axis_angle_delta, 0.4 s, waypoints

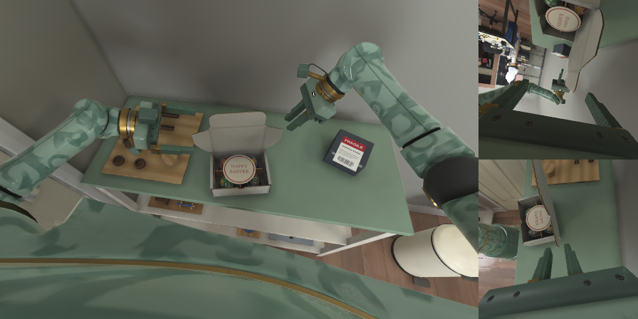R 509 -24 197, -17 49 -86, 95 32 0, 24. L 376 222 244, 32 -91 -28, 95 33 1, 110. Base. Head 15 60. Camera 91 17 665, 48 13 -87, 26 -97 0

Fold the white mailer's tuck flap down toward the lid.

right position: 0.0 0.0 0.0; rotation: 0.62 -0.66 0.43 0.9
left position: 1.3 0.3 0.3
base: 0.0 0.0 0.0
